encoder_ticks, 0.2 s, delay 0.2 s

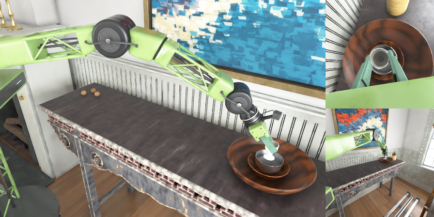R joints 16 75 46 0 21 0, 1263 -336 114, 60 -17 -78, -27 -96 0, 39. Torso joints 816. Base. Camera 811 -1042 688, 6 87 -48, 100 -7 -1
2225,2896,2568,2046,2288,2047,39,816,0,0,2048

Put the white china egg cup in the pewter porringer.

2226,2933,2546,2046,2273,2047,29,816,0,0,2048
